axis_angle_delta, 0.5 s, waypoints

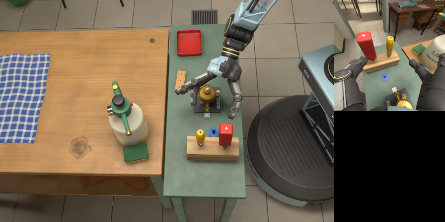R 551 -41 195, 58 63 -51, 73 -68 -1, 115, tips 0 -73 176, 30 124 157, 0 66 178, -30 125 157. Camera 786 477 1315, -6 -44 -89, -95 31 -9

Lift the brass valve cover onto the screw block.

position: -0.1 -4.6 0.1; rotation: -0.41 0.49 -0.77 21.0; gripper: 10.2; thumb: 0.0 0.3 0.0; index: 0.0 0.1 0.0; middle: 0.0 -0.4 0.0; ring: 0.0 0.0 0.1
